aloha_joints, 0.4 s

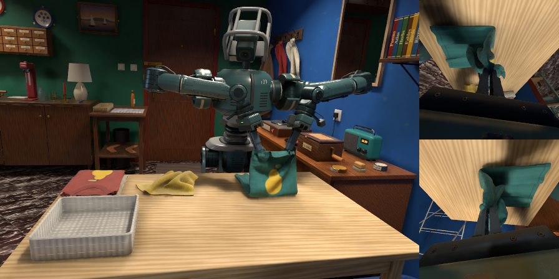R joints 99 41 -99 117 -90 60 -22, 424 -52 977, 17 38 -91, -96 -12 -23, 5. L joints 107 42 -106 116 -83 56 -27, 427 67 980, 15 -38 -91, 97 -13 21, 5. Torso joints 380. Base. Camera 1334 -399 1229, -96 18 -23, 17 98 5
[1.860, 0.729, -1.859, 2.026, -1.443, 0.977, -0.475, 0.05, 1.735, 0.707, -1.721, 2.044, -1.564, 1.055, -0.390, 0.05, 0.380, 0.000, 0.000, 0.000]

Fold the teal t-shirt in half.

[1.856, 0.771, -1.915, 2.222, -1.663, 0.923, -0.367, 0.06, 1.711, 0.745, -1.771, 2.232, -1.778, 1.022, -0.304, 0.06, 0.382, 0.000, 0.000, 0.000]
